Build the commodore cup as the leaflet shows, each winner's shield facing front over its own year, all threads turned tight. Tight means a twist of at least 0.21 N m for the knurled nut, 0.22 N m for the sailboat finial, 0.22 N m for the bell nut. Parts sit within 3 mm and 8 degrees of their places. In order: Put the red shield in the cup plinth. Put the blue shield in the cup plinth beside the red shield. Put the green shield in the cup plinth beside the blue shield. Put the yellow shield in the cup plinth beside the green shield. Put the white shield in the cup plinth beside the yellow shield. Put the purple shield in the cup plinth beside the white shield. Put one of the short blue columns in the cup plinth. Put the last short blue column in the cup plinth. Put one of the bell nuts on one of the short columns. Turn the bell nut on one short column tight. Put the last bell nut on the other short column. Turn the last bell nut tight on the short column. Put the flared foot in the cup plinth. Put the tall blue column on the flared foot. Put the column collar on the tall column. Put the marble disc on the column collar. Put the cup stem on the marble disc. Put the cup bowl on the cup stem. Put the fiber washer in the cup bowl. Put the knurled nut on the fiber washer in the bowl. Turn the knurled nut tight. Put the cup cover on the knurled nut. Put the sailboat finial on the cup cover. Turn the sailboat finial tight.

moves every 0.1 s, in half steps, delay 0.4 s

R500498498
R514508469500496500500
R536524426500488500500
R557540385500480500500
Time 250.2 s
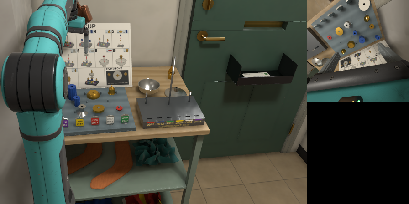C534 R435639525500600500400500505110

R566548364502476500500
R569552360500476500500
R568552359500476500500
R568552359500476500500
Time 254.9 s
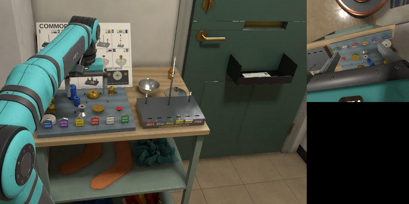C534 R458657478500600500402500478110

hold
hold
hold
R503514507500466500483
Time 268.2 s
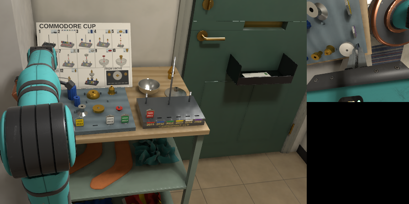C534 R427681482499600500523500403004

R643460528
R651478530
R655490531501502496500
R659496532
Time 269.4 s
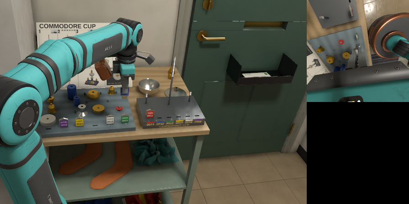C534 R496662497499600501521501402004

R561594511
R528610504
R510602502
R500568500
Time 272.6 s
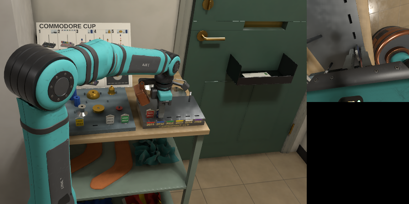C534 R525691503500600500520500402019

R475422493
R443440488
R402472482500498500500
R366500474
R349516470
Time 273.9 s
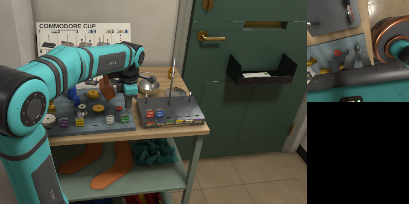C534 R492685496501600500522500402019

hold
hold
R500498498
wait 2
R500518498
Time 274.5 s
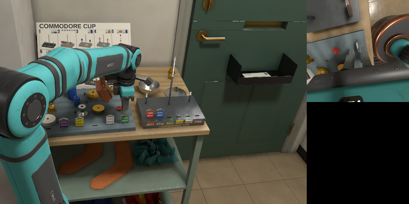C534 R491685496500600500523500403019

R502538499
R502554499
R500554498
R500540498
R500524498
hold
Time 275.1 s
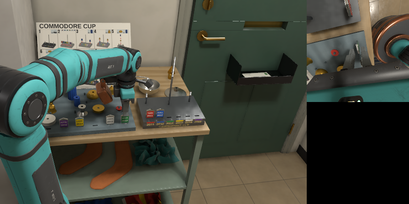C534 R491690496500600500523500403019

hold
hold
R498498500500500500481
hold
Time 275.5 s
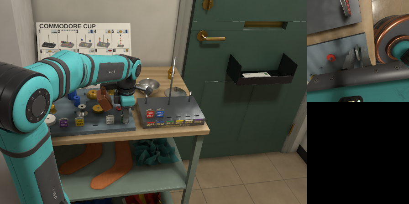C534 R491696496500600500523500403019

hold
hold
hold
hold
R500466498
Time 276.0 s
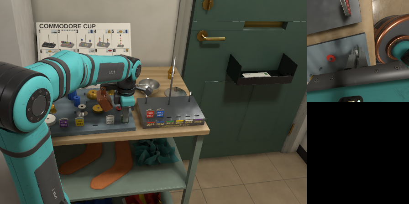C534 R491696496500600500523500403004

R504432499
R524398502
R548386507
R575390513500502500500
R594404518
R614432520
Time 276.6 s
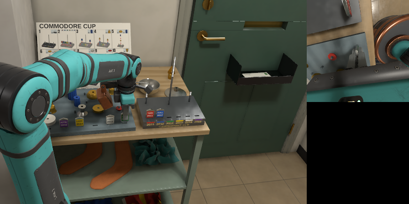C534 R492690496500600500523500403004

R632460524
R644482524500502498500
R646498525
R622528521
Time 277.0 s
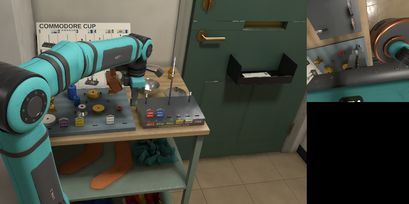C534 R504673499500600501522501402004

R591560516498502498500
R552582507
R524584503
R506560499
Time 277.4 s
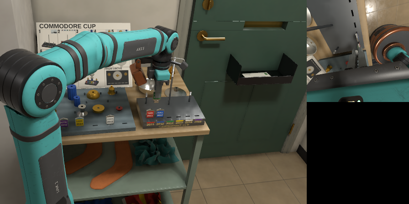C534 R526669503499600501521501402004

R498532500
hold
hold
R498498498
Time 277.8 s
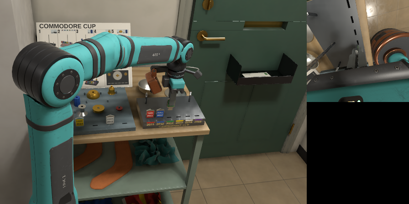C534 R536682505500600500520500402004

hold
hold
hold
R496496499
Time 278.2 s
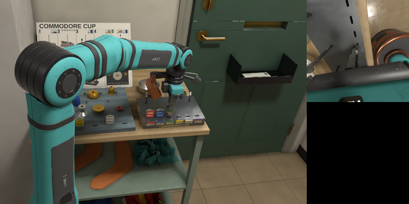C534 R536685505500600500520500402004

hold
hold
R498496498
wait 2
R498504498
R498512500
R498520500
R498526500
R496528497
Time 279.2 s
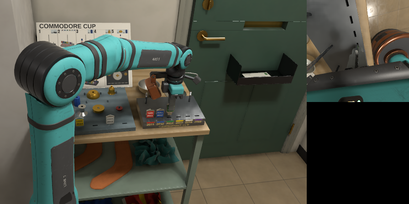C534 R535685505500600500520500402004

R496526497
R498518498
hold
hold
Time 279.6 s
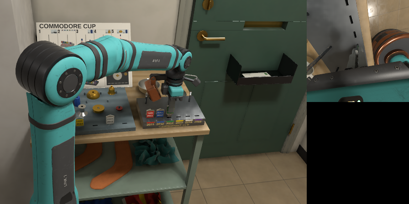C534 R535688505500600500520500402004

hold
R498502498500500500515
hold
hold
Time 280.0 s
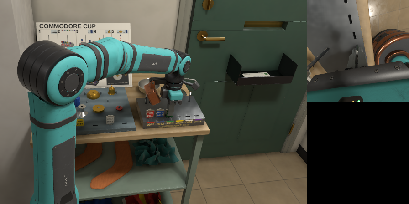C534 R535691505500600500520500402004

R498496500
R498480500
R498452500
R491428496
R477416493
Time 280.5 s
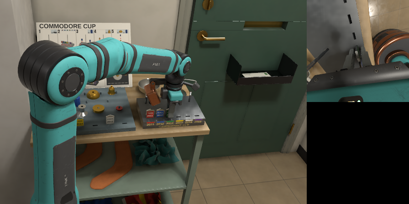C534 R535692505500600500520500402019

R446432487
R404460480
R367488470
R346502466
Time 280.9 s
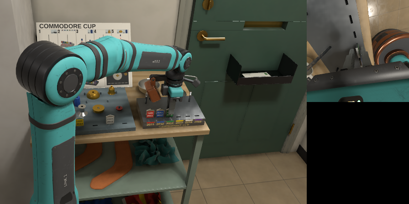C534 R535685505500600500520500402019

R340506465502498500500
R340506465
R340506464
R340508464
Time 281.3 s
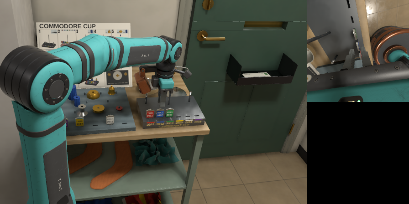C534 R519678502501600500520500402019

R340508463500498502500
R342508466
R342508466
R342508465
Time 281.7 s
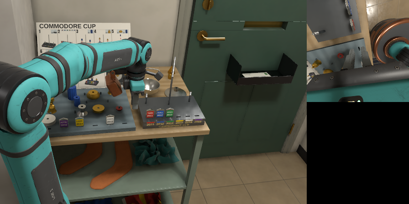C534 R493680496501600500521500402019

R359514469
R389522473
R426524483
hold
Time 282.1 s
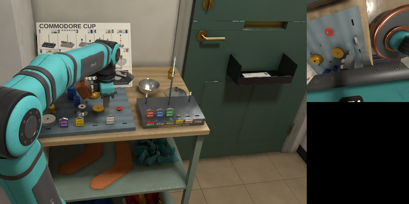C534 R467681491501600500522500402019

R485506495
R497500497
hold
hold
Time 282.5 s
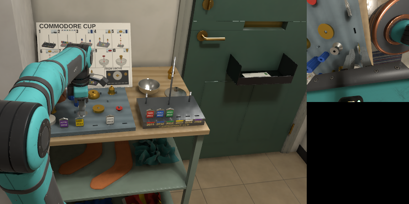C534 R449685487501600500522500402019

hold
hold
hold
R500500500
hold
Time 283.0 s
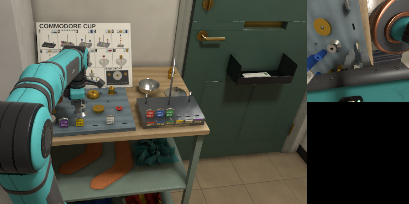C534 R448685486500600500522500402019

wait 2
R500516498
R500536498
R502552498
R501554496
R500540498
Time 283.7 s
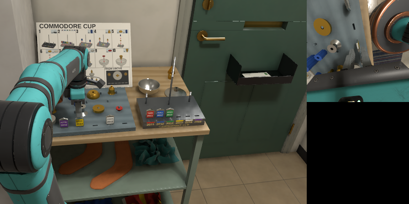C534 R448685487500600500522500402019

R500524498
hold
hold
hold
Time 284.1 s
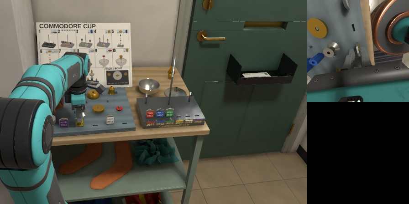C534 R449694487500600500522500402019

R500498498500500500481
hold
hold
hold
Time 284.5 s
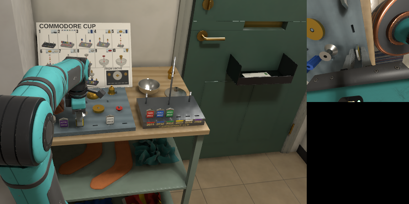C534 R449696487500600500522500402019

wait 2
R500464498
R510430500
R543402508
R581400514
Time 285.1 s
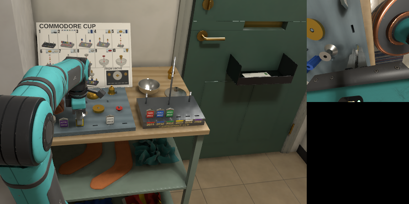C534 R449696487500600500522500402004

R614406522
R632414526
R643430528
R651448530
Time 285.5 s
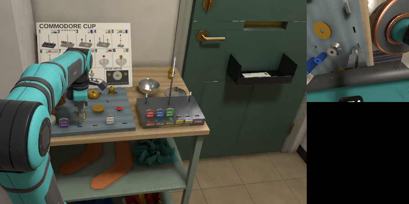C534 R454683488500600500522500402004

R659468530
R665484531500502498500
R667494532
R669498532
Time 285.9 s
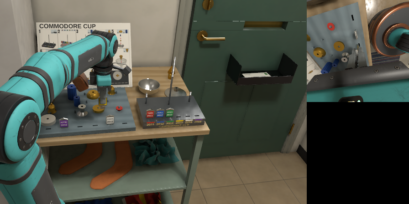C534 R476671493499600500522500402004

R669500533
R669500533
R667500533
R663504532
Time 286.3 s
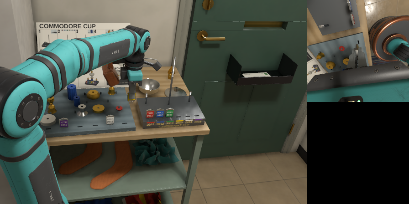C534 R503669498499600501521501402004

R642526527498502498500
R610554520
R567580512
R532590505
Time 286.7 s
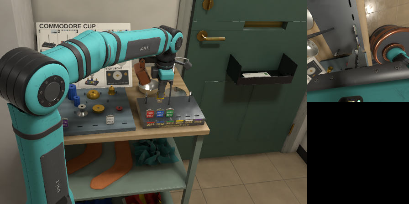C534 R531669504499600501521501402004

R508568500
hold
hold
hold
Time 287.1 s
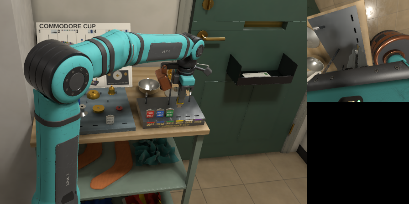C534 R545680507499600500520500402004

hold
hold
hold
hold
R496496499
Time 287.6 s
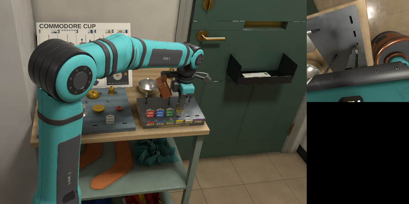C534 R545685507500600500520500402004

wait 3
R498506498
R498514500
R498522500
R498526500
R496528497
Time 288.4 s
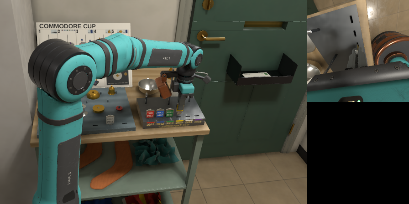C534 R545685507500600500520500402004

R496526497
R498518498502500498500
hold
hold
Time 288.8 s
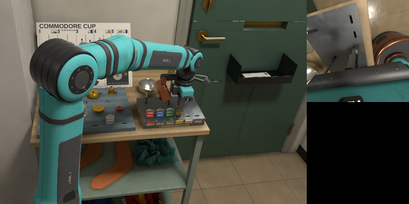C534 R545689507500600500520500402004

hold
R498502498498500500515
hold
hold
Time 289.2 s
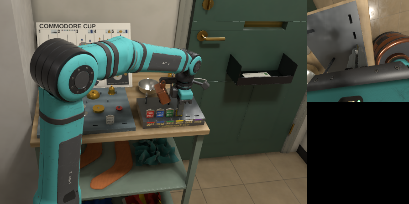C534 R545691507500600501520501402004

hold
R498492500
R498468500
R496442499
